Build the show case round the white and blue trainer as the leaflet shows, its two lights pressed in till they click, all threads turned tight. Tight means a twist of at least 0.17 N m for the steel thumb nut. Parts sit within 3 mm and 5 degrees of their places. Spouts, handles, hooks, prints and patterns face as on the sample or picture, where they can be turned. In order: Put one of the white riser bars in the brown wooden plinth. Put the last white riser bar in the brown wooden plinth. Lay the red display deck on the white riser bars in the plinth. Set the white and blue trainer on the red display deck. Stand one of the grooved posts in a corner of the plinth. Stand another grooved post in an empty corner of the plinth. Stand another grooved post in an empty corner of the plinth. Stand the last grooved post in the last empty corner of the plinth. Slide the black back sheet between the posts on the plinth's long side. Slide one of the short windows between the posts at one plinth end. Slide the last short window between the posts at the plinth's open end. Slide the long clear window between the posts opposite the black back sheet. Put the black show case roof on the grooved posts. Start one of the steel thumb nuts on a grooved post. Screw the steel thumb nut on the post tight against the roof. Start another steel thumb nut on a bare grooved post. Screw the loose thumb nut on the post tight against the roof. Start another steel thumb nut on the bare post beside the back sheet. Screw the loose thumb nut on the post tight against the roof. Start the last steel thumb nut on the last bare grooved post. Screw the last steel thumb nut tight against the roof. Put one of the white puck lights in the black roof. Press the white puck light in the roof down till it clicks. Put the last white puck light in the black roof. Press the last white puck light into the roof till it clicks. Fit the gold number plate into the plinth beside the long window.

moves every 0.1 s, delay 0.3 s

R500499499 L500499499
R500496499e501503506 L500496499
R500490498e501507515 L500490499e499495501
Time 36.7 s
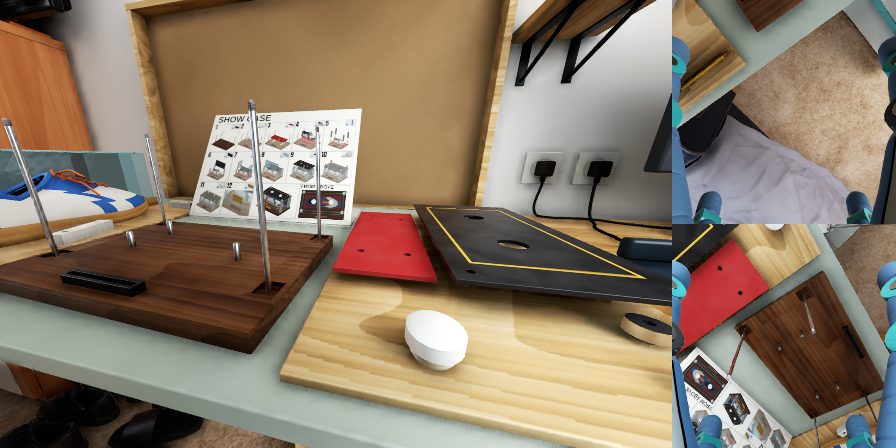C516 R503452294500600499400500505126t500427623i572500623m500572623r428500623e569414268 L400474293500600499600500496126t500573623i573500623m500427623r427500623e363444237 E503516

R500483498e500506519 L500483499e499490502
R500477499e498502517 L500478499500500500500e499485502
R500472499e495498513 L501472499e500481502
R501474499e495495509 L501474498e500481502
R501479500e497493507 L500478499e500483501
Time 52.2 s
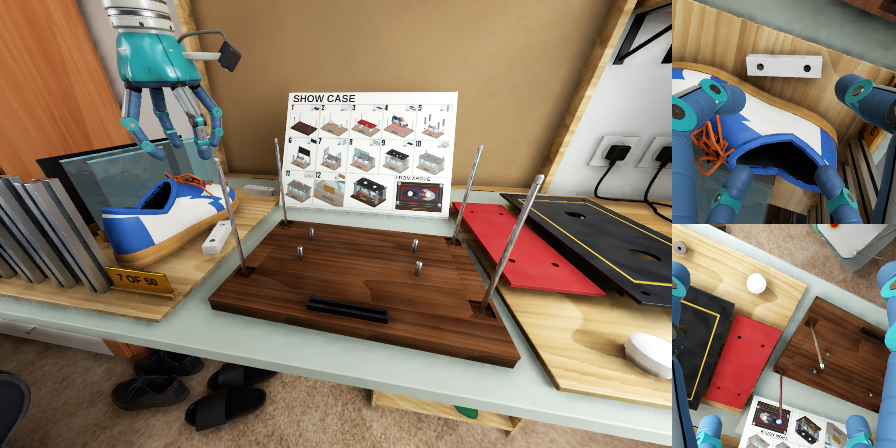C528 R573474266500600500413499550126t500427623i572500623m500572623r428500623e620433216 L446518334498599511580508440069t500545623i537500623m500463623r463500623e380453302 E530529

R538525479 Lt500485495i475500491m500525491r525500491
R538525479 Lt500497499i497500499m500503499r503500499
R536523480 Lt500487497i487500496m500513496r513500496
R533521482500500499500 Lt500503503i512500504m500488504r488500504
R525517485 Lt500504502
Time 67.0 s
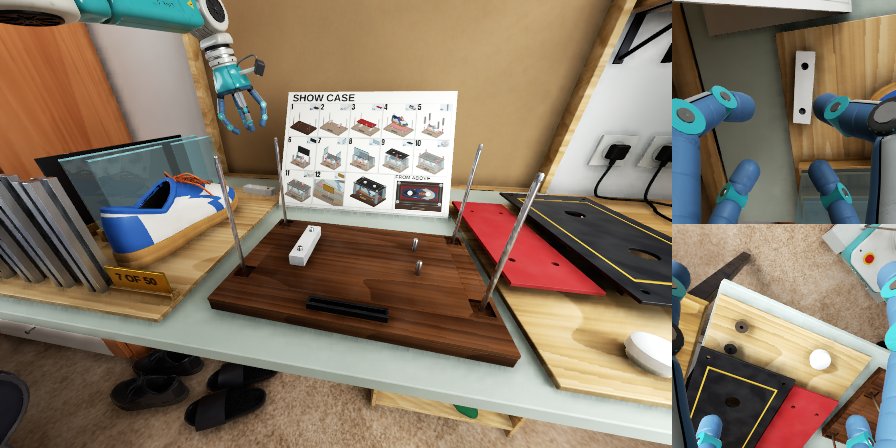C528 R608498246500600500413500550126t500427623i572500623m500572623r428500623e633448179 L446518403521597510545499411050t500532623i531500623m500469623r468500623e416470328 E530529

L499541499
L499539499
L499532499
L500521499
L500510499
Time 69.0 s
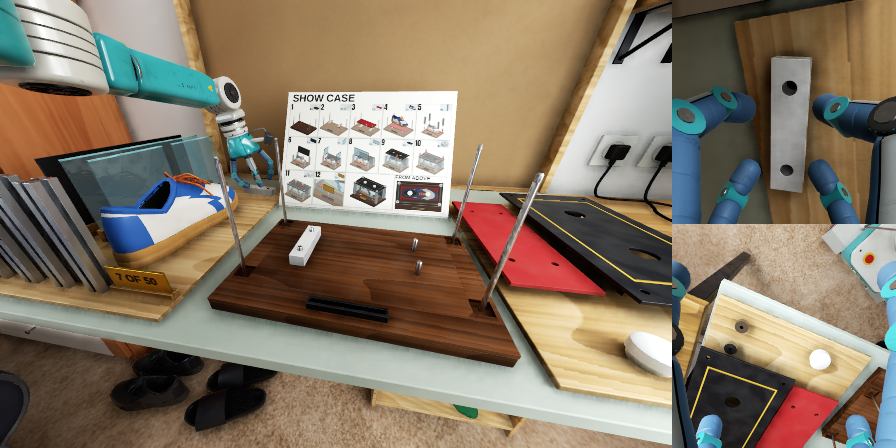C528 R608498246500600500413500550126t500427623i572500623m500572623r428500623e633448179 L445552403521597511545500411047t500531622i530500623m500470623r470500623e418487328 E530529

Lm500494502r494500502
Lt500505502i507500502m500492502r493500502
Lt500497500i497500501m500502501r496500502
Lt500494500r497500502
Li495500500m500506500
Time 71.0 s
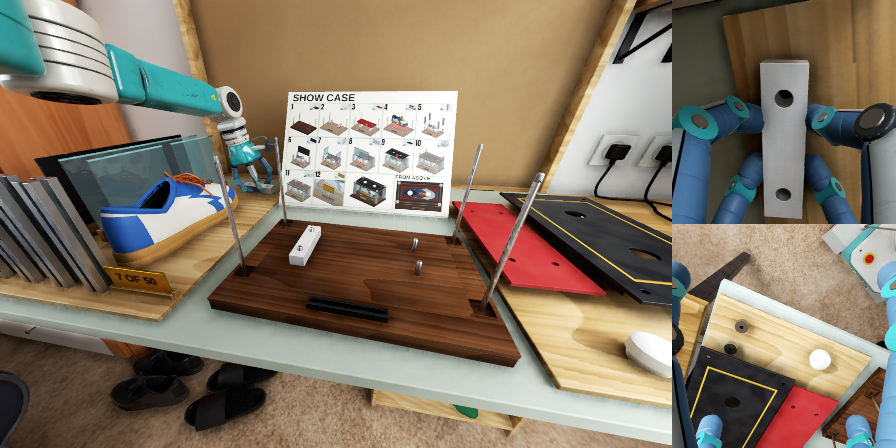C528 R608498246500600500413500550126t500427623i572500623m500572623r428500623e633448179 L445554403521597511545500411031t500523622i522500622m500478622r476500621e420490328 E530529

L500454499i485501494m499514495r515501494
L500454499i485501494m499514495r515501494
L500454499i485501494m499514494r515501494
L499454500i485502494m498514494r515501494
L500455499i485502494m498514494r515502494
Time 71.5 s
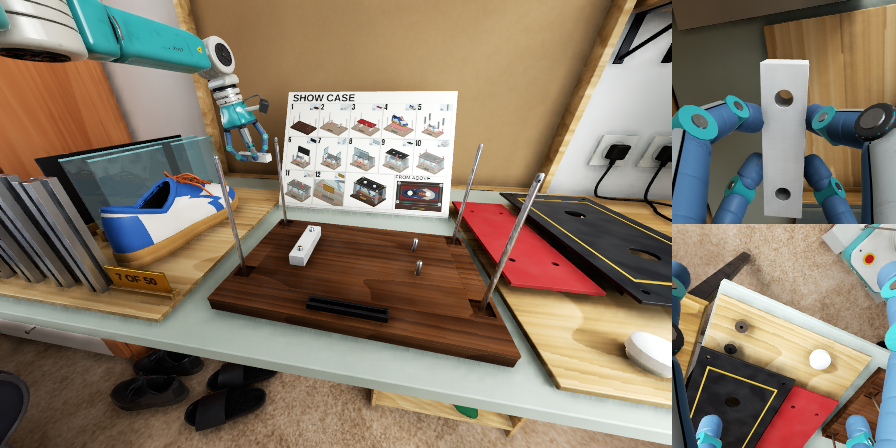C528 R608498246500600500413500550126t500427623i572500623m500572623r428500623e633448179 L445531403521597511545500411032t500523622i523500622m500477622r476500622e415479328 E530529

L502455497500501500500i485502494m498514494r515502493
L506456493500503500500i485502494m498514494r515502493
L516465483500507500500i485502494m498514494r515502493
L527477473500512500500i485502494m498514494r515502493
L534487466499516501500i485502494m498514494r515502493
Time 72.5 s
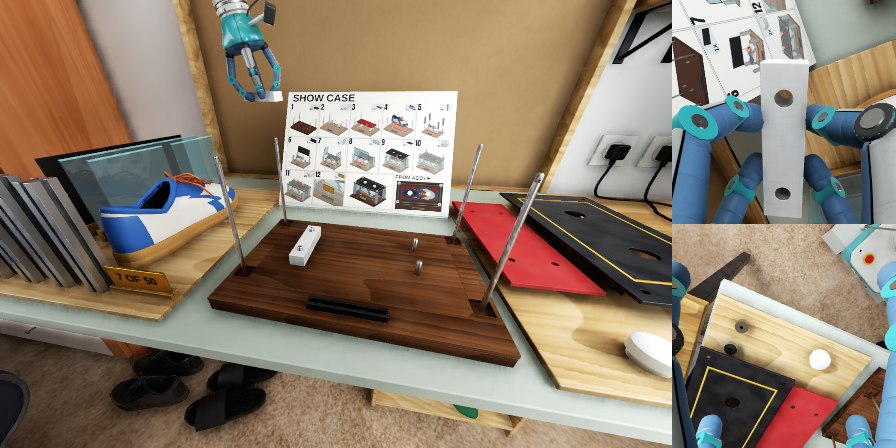C528 R608498246500600500413500550126t500427623i572500623m500572623r428500623e633448179 L463498386522597504518500402032t500523622i523500622m500478622r476500622e412463326 E530529

L537496464499519500500i485502494m498513495r516502493
L537496464499518500500i485502494m498513495r516502493
L536496464499518501500i485502494m498513495r516502493
L536496464499518501500i485502494m498513495r516502493
L536497465500518500500i486503494m498513495r516502493
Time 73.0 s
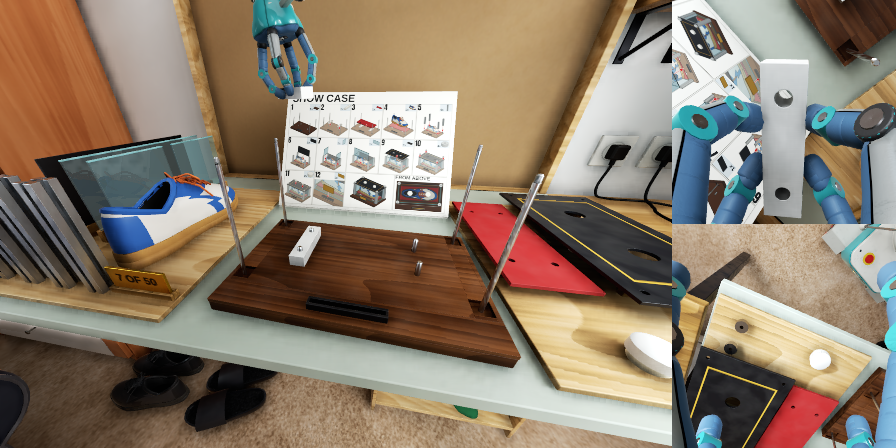C528 R608498246500600500413500550126t500427623i572500623m500572623r428500623e633448179 L483497366521598495483499401032t500523623i523500622m500477622r476500622e415463327 E530529

L536497464500518500500i486503495m498513495r516502493
L536496464499518501500i486503495m497513495r516503493
L537496464499518501500i486503494m497513495r516503492
L537497463499518501500i485503494m497513495r516503492
L537496462499518501500i486503494m497513495r516503492
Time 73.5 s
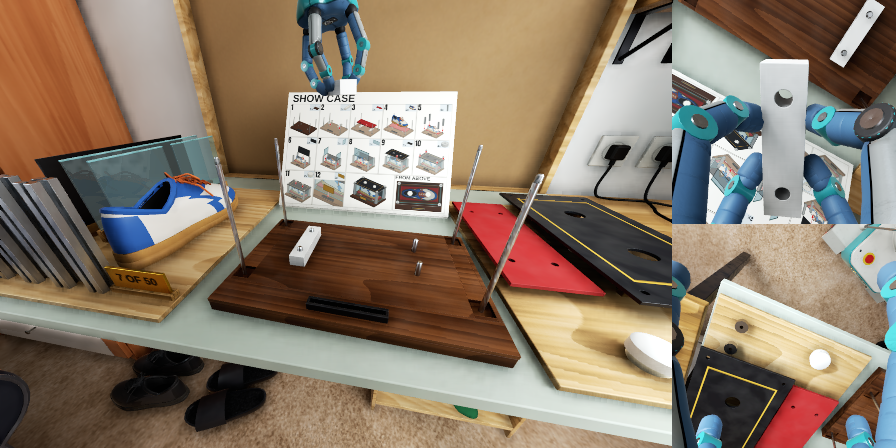C528 R608498246500600500413500550126t500427623i572500623m500572623r428500623e633448179 L504496347516598488450497413032t500523623i523500622m500477622r476500622e428463330 E530529

L538497462500518500500i486503494m497513495r516503492
L537500463500517500500i486503494m497513495r516503492
L530513469500514501500i486503494m497513495r517503492
L521527478500510500500i486503494m497513495r517503492e520511497
Re500500500 L511537489499505500500i486503494m497513495r517503492
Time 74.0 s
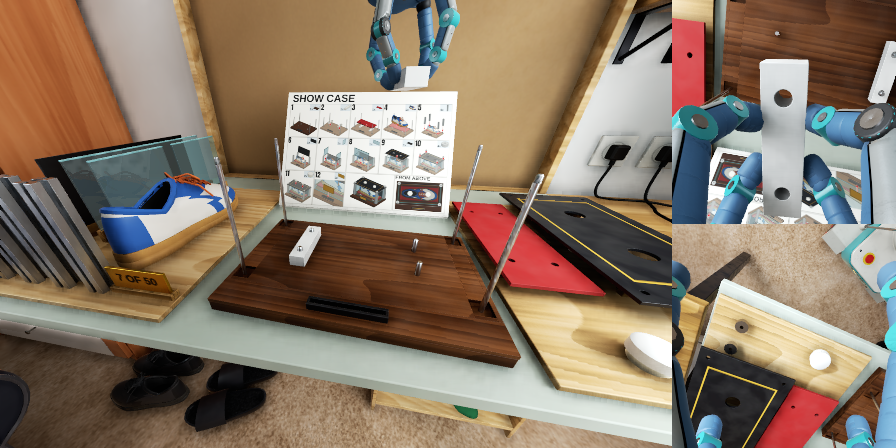C528 R608498246500600500413500550126t500427623i572500623m500572623r428500623e633448179 L524495327509598482424496436032t500523623i523500622m500477622r476500621e449463330 E530529

L503541497i486503494m497513495r517503492
L500542499500500499500i486503495m497513495r517503492
R499500499 L499544499i486503495m497513495r517503492
L499543500i486503495m497513495r517503492
L499543500i486503494m497512495r517503492
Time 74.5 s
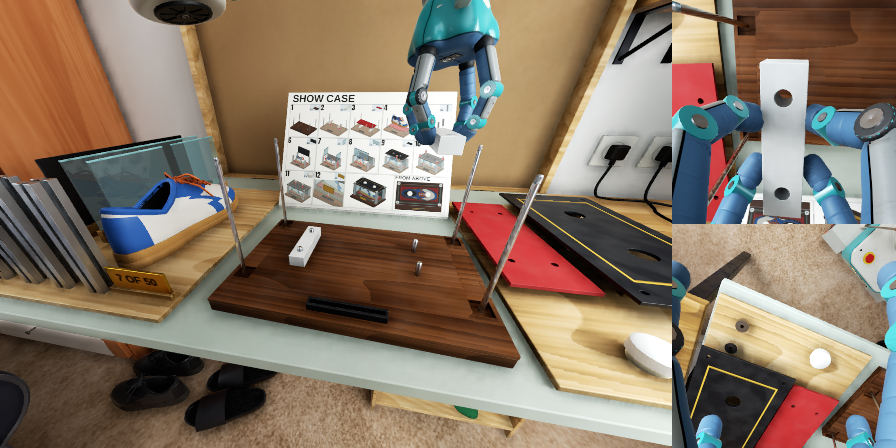C528 R608498246500600500413500550126t500427623i572500623m500572623r428500623e633448179 L533513319506598481416494446032t500523623i523500622m500477622r477500621e458469329 E530529

L499542499i486503494m497512495r517503492
L500540499i486503494m497512495r517503492
L500532500i486503495m497512496r517503492
L499523500i486503495m497512496r517503492
L499511499i486503495m497512496r517503492
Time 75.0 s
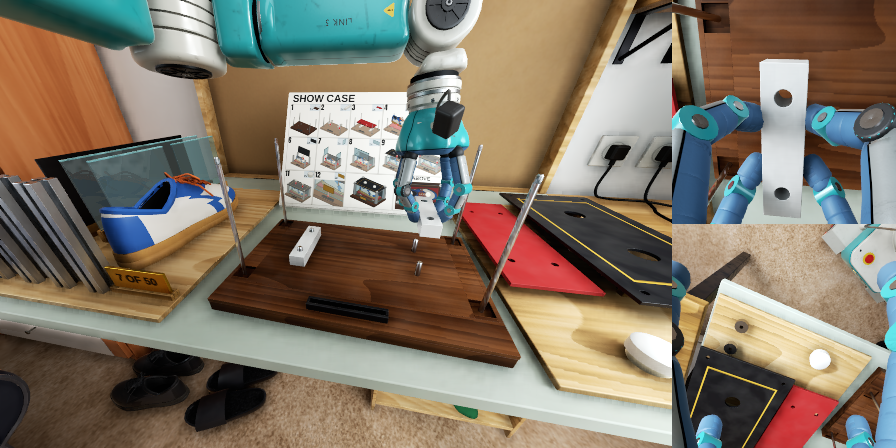C528 R608498246500600500413500550126t500427623i572500623m500572623r428500623e633448179 L532538318506598480416494446032t500523623i523500623m500477622r477500621e457483329 E530529

Li486503494m497513495r517503492
Li486503494m497513495r517503492
L500498500i486503495m497513495r517503492
L500498500501500500500i486503495m497513495r517503492
L500501500i486503495m497513495r518503492
L500503501501499499500i486503494m497512495r518503491
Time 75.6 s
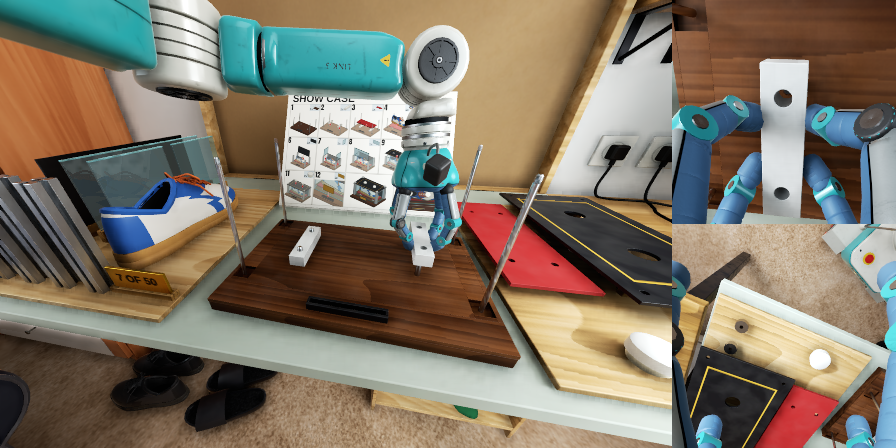C528 R608498246500600500413500550126t500427623i572500623m500572623r428500623e633448179 L532547319506598480416495446032t500523622i523500623m500477623r477500621e457489328 E530529

L499505501i486503494m497512495r518503491
L499506500i486503494m497512495r518503491
L499508499i486504494m497512495r518503491
L500510500t500486494i484504493m497515494r520503490
L500510500t500488495i486504495m497512496r518503492
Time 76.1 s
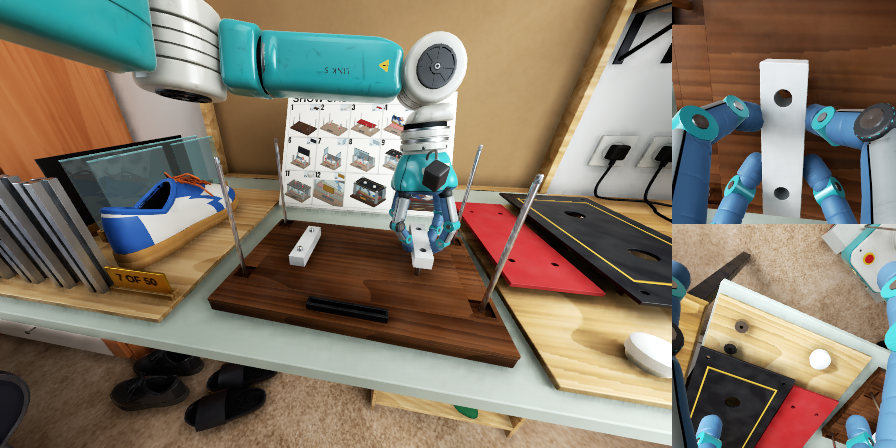C528 R608498246500600500413500550126t500427623i572500623m500572623r428500623e633448179 L532548319507598482417496445032t500523622i523500623m500477623r477500621e457489328 E530529

L500509500i487504495m497512496r518503492
L499505500i487504494m497512495r518503491
Li486504495m497512495r518503491
Lt500487494i485504494m497514494r519503490
Lt500485493i482504492m497516493r521503489
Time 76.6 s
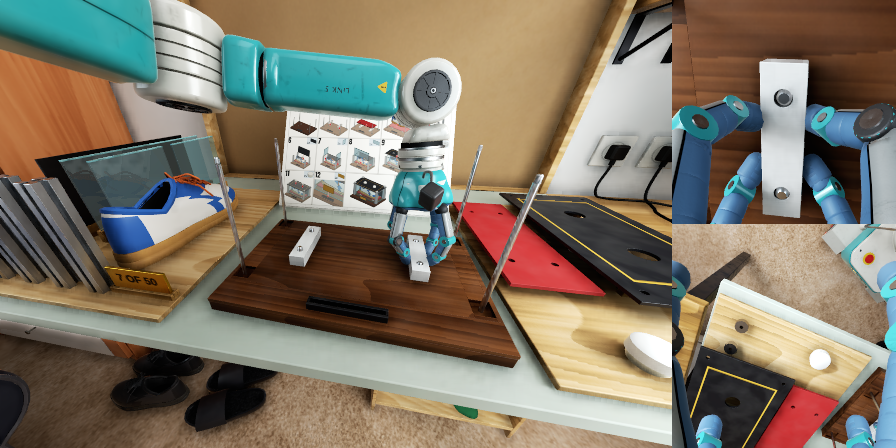C528 R608498246500600500413500550126t500427623i572500623m500572623r428500623e633448179 L532554319507598482417496445032t500523623i523500623m500477623r477500621e457492327 E530529

Lt500488495i486503494m497513495r517502492
Lt500496499i495501499m499505499r506501498
Lt500501500i501500500m500499500r499500500
Lt500502500i502500500m500498500r498500500
Lt500503500i503500500m500497500r497500500
Lt500503500i504500500m500496500r496500500
Lt500503500
hold
Lr496500501
Lr496500501
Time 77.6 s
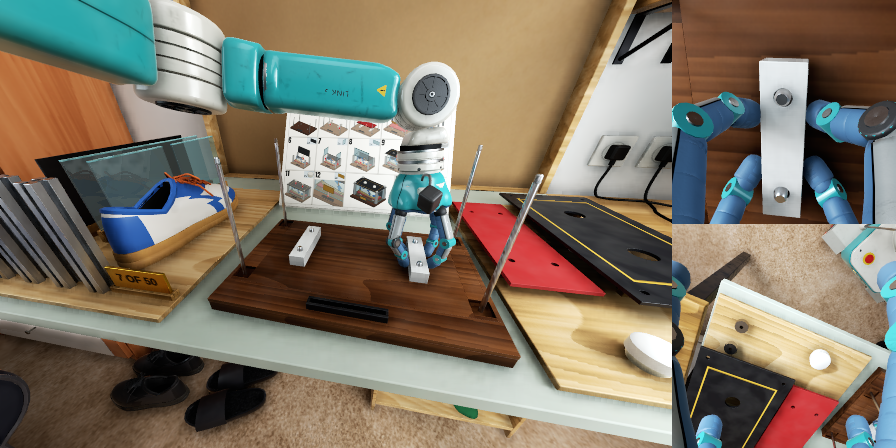C528 R608498246500600500413500550126t500427623i572500623m500572623r428500623e633448179 L532554319507598482417496445039t500526623i527500623m500474623r475500621e457492327 E530529

Lr496500501
Lr496500501
Lr495500501
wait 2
Ri502500499r498500499
Ri508500496r492500496 Lr496500502
Ri516500491r484500491
Ri516500491r484500491
Ri515500490r485500490 L500500500
Ri511500492r489500492
hold
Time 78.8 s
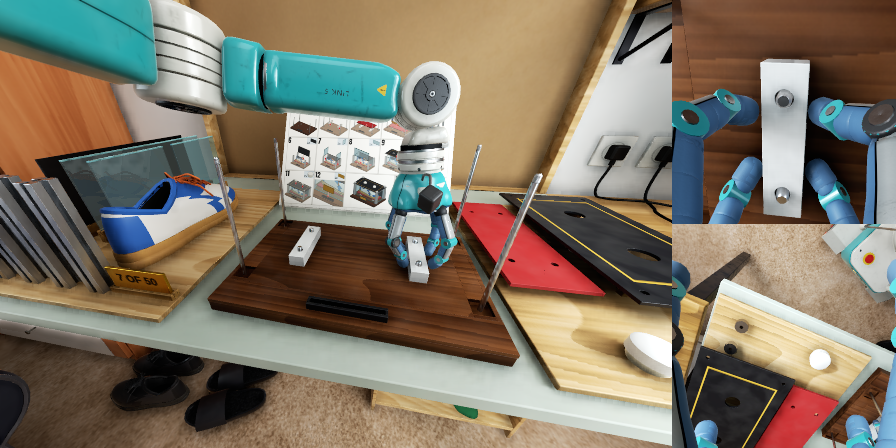C528 R608498246500600500413500550126t500427623i580500620m500572623r420500620e633448179 L532554319507598482417496445043t500528623i529500623m500472623r472500621e457492327 E530529

hold
hold
L500491499t500502500i503500500m500497500r492500502
L500481499t500503500r490500502
L500470500r497500501
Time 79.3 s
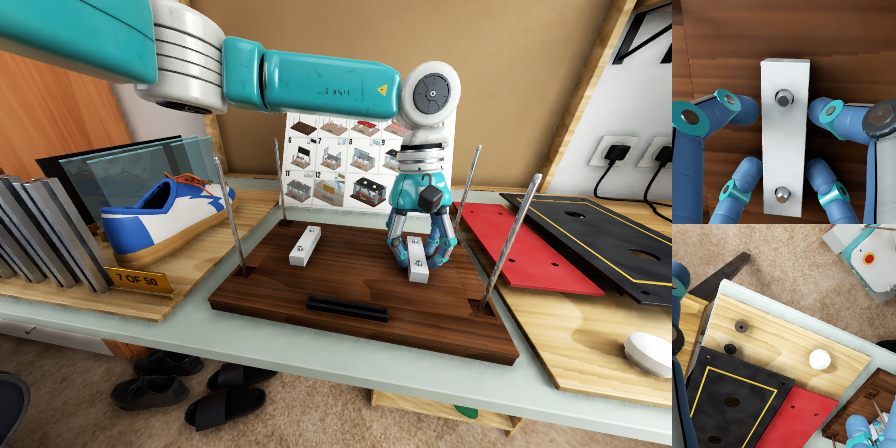C528 R608498246500600500413500550126t500427623i597500608m500572623r403500608e633448179 L532554319507598482417496445043t500528623i529500623m500472623r472500622e457492327 E530529

L500462499r502500500
L500458499t500501500m500499500r504500500
L500457499
L499457499
L499457499
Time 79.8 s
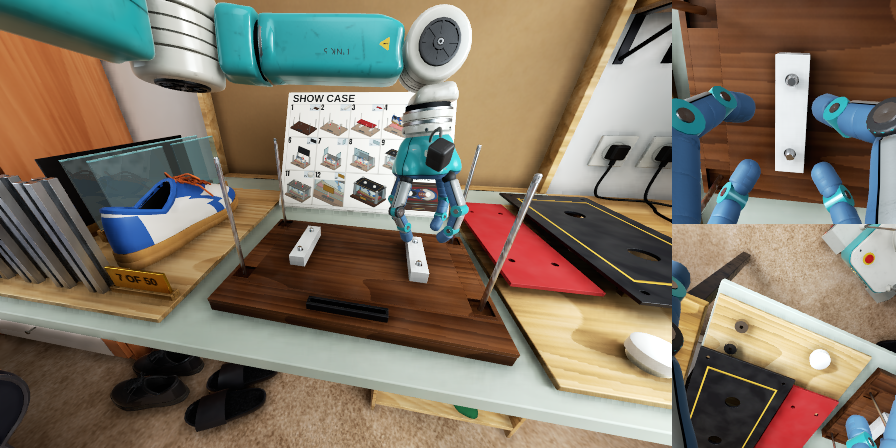C528 R608498246500600500413500550126t500427623i597500608m500572623r403500608e633448179 L532540319507598482417496445049t500531623i531500623m500469623r466500623e457486328 E530529

L500457499
L500460499
L500467499
L500476499
L499487500
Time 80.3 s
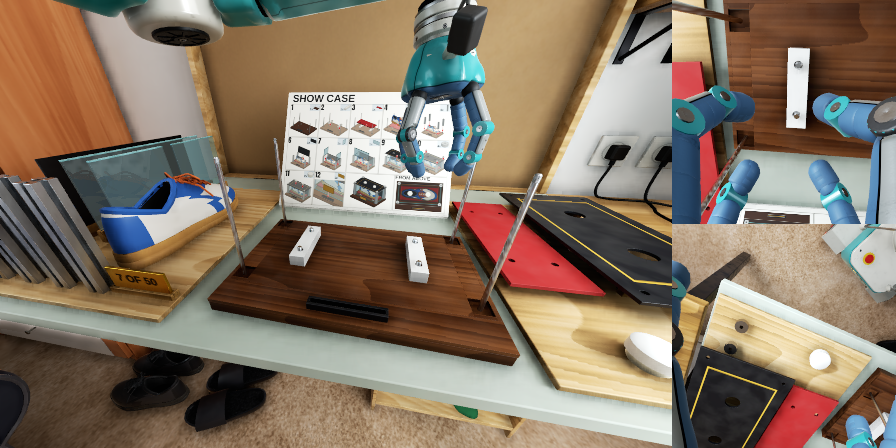C528 R608498246500600500413500550126t500427623i597500608m500572623r403500608e633448179 L532520319508598482417496445050t500532623i532500623m500468623r468500623e457474330 E530529

hold
hold
L500499499
hold
hold
L500499499
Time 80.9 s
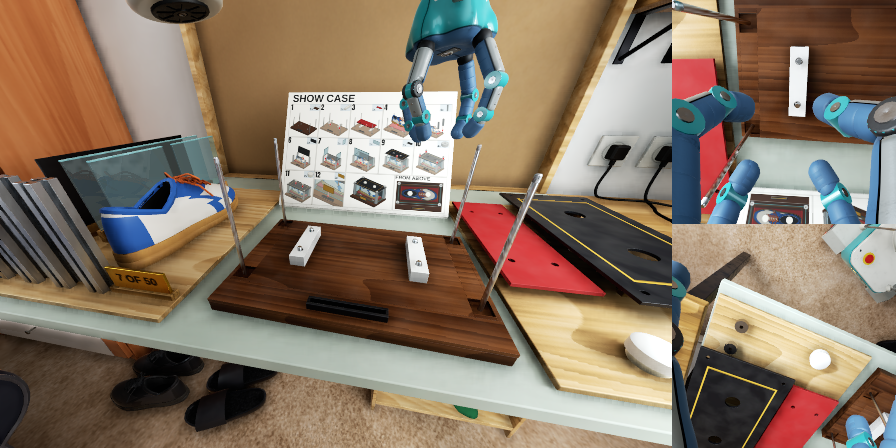C528 R608498246500600500413500550126t500427623i597500608m500572623r403500608e633448179 L532509319507598482417496445050t500532623i532500623m500468623r468500623e457469329 E530529

L500500499
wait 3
B500500504
B500500517
B500500535
R498498500 L498498500 B500501551
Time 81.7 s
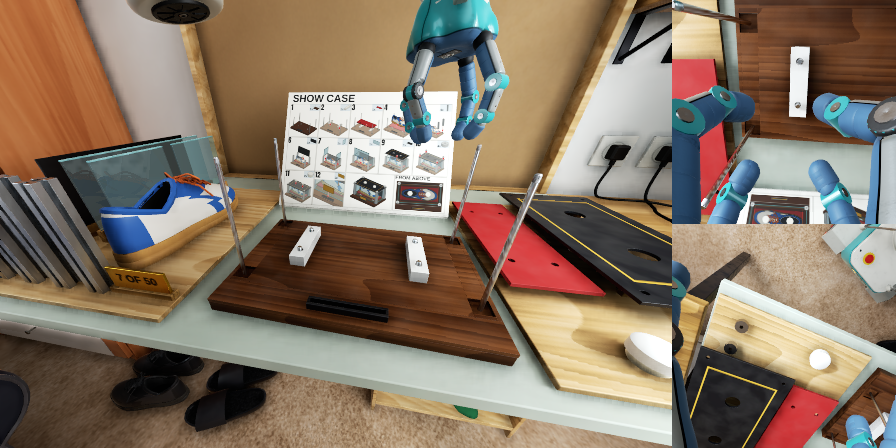C528 R608498246500600500413500550126t500427623i597500608m500572623r403500608e633448179 L532510319507598482417496445050t500532623i532500623m500468623r468500623e458469329 E530529

R499499501 B500503558
B500504560
R500499500 B500506557
B500508545
B500510529
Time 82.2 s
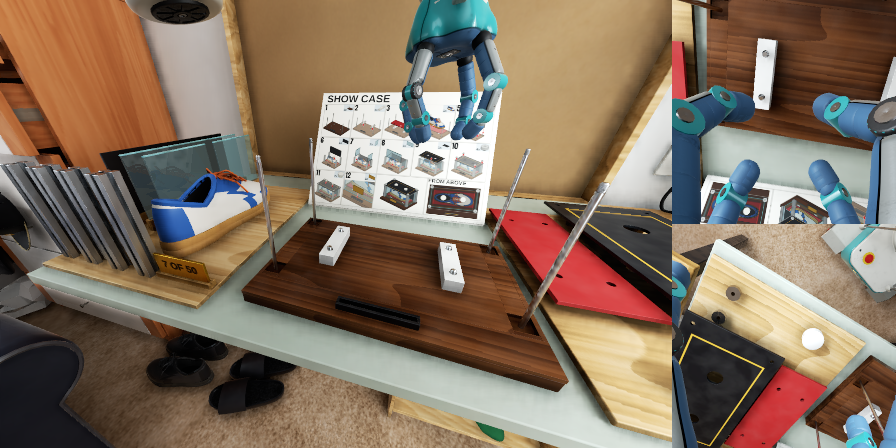C528 R608498246500600500413500550126t500427623i597500608m500572623r403500608e633448179 L532510319507598482417496445050t500532623i532500623m500468623r468500623e458469329 E530529

B499512511
R501499497 L501498498
hold
hold
hold
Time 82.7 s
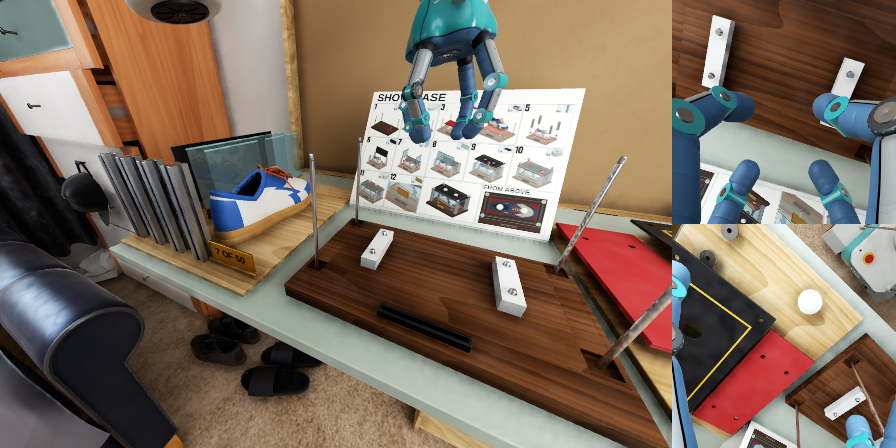C529 R608498247500600500413500550126t500427623i597500608m500572623r403500608e633448179 L532510319507598482417496445050t500532623i532500623m500468623r468500623e457469329 E530529

hold
hold
B500500500 E492495
E470481
E444465
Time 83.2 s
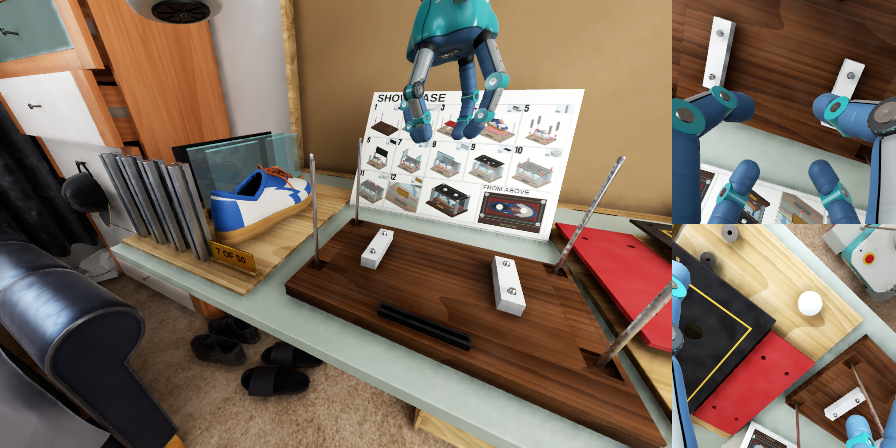C528 R608498246500600500413500550126t500427623i597500608m500572623r403500608e633448179 L533510319507598482417496445050t500532623i532500623m500468623r468500623e458469329 E530529

E430457
E439462
hold
hold
hold
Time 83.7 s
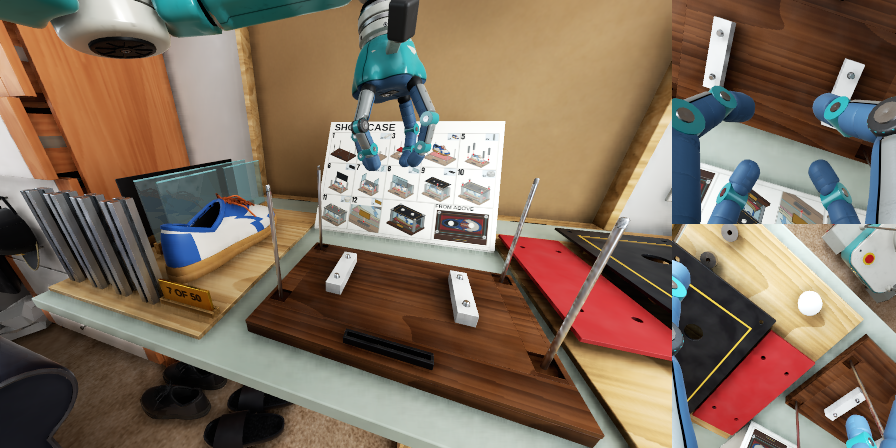C522 R602501265500600500406500533126t500427623i597500608m500572623r403500608e640451204 L514513323511598484428496430050t500532623i532500623m500468623r468500623e439472319 E519522

hold
hold
hold
hold
R497503508t500505500m500495500 L495498498500496500500
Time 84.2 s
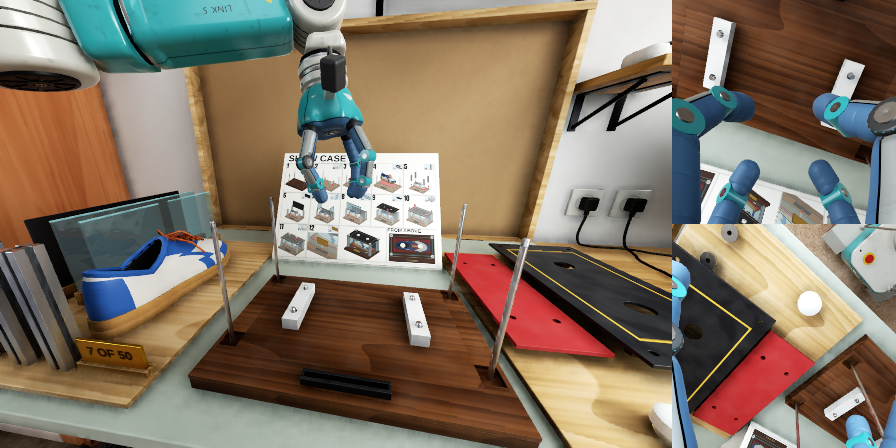C517 R596503278500600500402500520126t500427623i597500608m500572623r403500608e641453222 L502515324513598485438496422050t500532623i532500623m500468623r468500623e427474310 E512517

R494508519500499500500 L490497497500492501500
R491513531t500505500m500496500 L484496497500488501500
R489517540500499500500t500504500m500497500 L481496496499484501500
R487519544500498500500t500509502i499500501m500486503r501500501 L480495495499482502500
R487520544t500501500m500498500 L481495495499482502500
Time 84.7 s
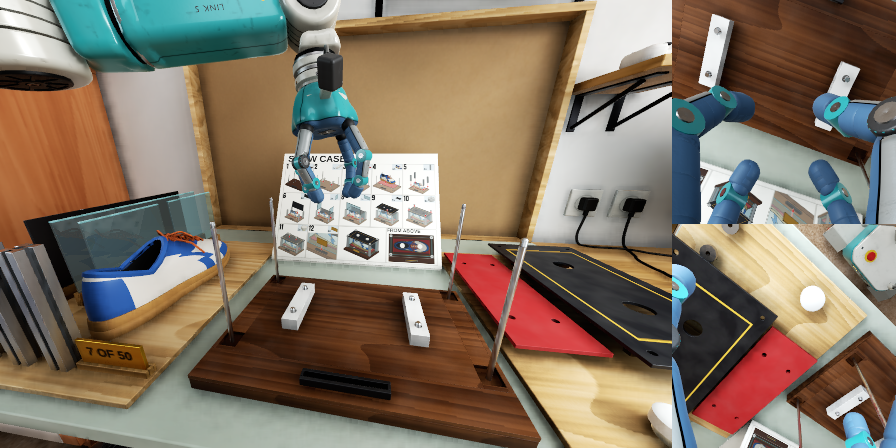C517 R595505282500600500402500520124t500431623i597500608m500568624r403500608e640454227 L499514323513598486443496418050t500532623i532500623m500468623r468500623e425474310 E512517

R487520545501498500500t500508502m500486502 L481495496499482502500
R487519544t500520501i497500503m500470499r503500503e477513537 L481496496499482502500
R487520545500498500500t500502500i500500499m500496500r500500499e473513537 L482496495499482502500
R487520545t500490497i501500499m500515497r499500499e471512534 L483495495500482502500
R488520544501499500500e468515534 L483495496500482502500
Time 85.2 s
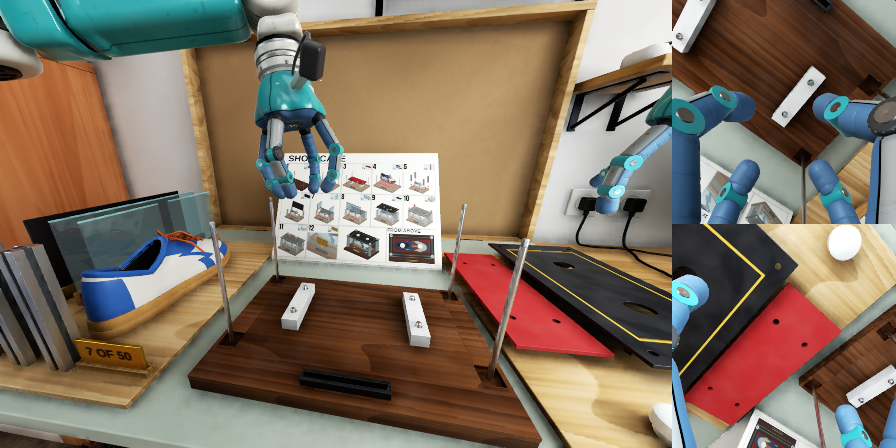C517 R589515304500600499401500517110t500438624i596500609m500560625r404500609e631462249 L490513321514598489469493405050t500532623i532500623m500468623r468500623e414472307 E512517

R488521542501498500500 L483496496499482502500
R489527536 L484496495499482501500
R492532529t500499500 L484496495499482501500
R496536517 L484496496499482502500
R498537507 L484496496499482502500
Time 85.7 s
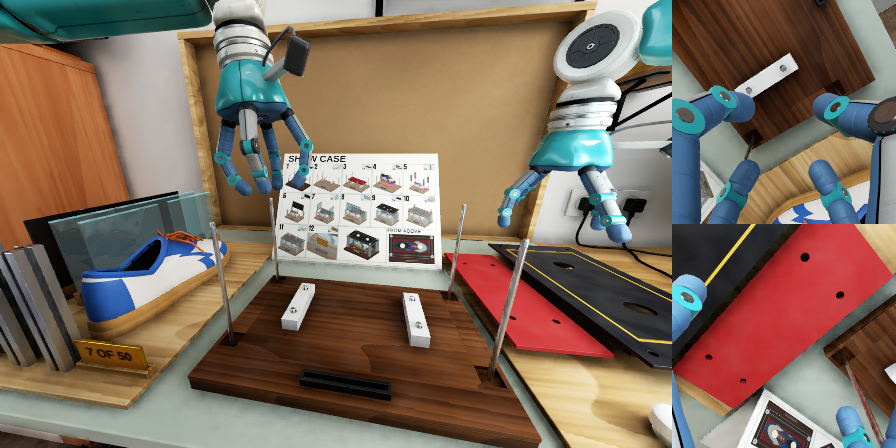C517 R582528331500600499401500513113t500436623i596500608m500562624r404500608e614470268 L480511319513599493508492401050t500532623i532500623m500468623r468500623e404469304 E512517

R499530502 L485496496499482502500
R500521500 L485496496500482502500
R500510499500499500500 L484495495500482502500
L484495495499482502500
L485496496499482502500
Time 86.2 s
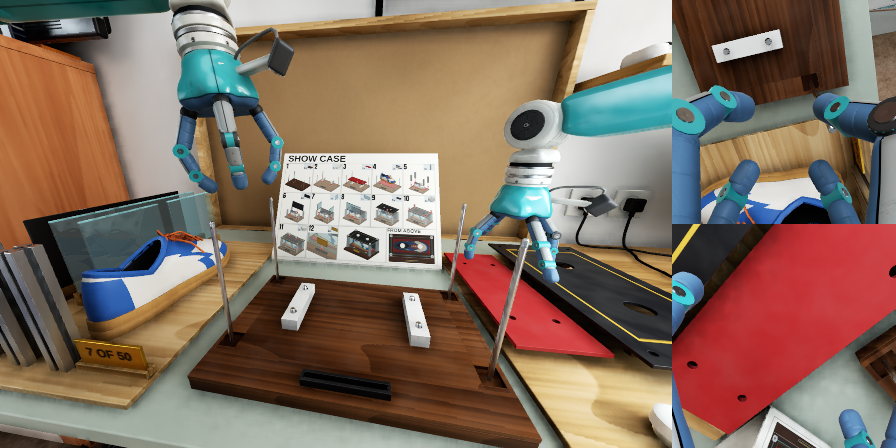C517 R579548341500600500401500513116t500435623i596500608m500564623r404500608e604482274 L471510317512599496542491410050t500532623i532500623m500468623r468500623e396467300 E512517

L484496496499482502500
L484496496499482502500
L484496496500482502500
L484496496500482502500e487493489
L483496496499482501500e488491488
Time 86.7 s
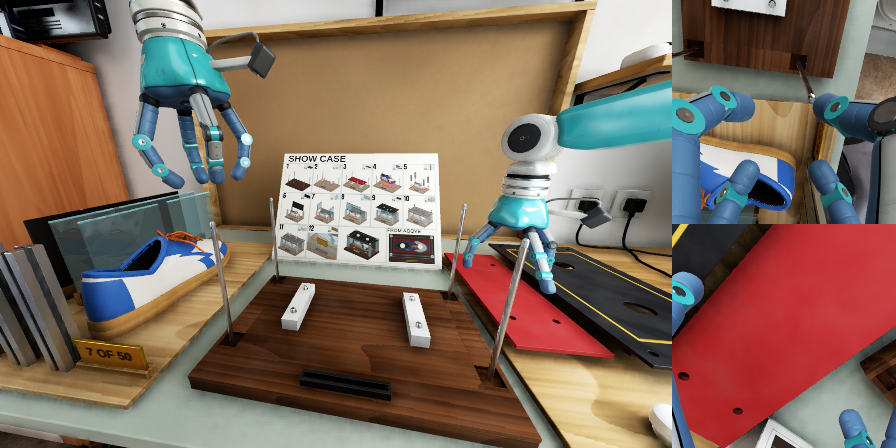C517 R579551341500600500401500512116t500435623i596500608m500564623r404500608e604484274 L462508315509600499571493429050t500532623i532500623m500468623r468500623e389464295 E512517

L483496495499482501500
L483495495500482502500
L482495496500482502500
L482495496499482502500
R499499499 L481496495499482502500
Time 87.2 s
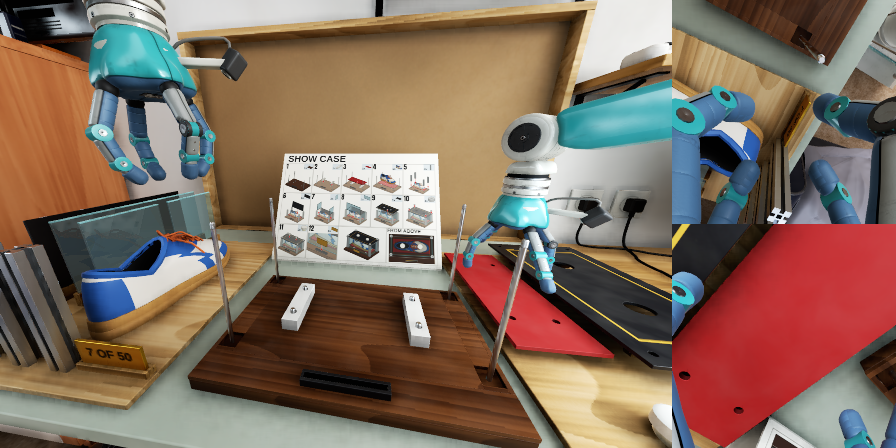C517 R579550341500600500401500512116t500435623i596500608m500564623r404500608e604484274 L453507314506600500591494458050t500532623i532500623m500468623r468500623e382461289 E512517

L481496495499482502500
L481495495499483502500
L482495495500484501500
L485496496500487501500
L489497497500491501500
